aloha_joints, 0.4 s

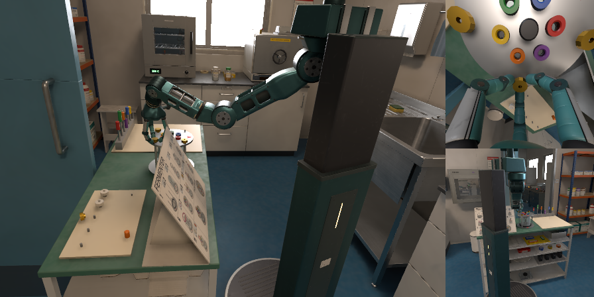R joints -59 49 68 -32 -91 -132, 420 458 176, -1 0 -100, -100 -6 1, 24, tips 0 -20 152, 18 11 152, -18 10 152. Torso joints 688. Base. Camera -667 688 655, 81 -41 -43, -43 -90 5
[-1.034, 0.849, 1.180, -0.558, -1.593, -2.303, 0.16, 0.000, -0.020, 0.152, 0.018, 0.011, 0.152, -0.018, 0.010, 0.152, 0.688, 0.000, 0.000, 0.000]

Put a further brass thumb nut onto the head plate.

[-1.034, 0.848, 1.179, -0.558, -1.593, -2.302, 0.24, 0.000, -0.026, 0.152, 0.024, 0.014, 0.152, -0.023, 0.013, 0.152, 0.688, 0.000, 0.000, 0.000]
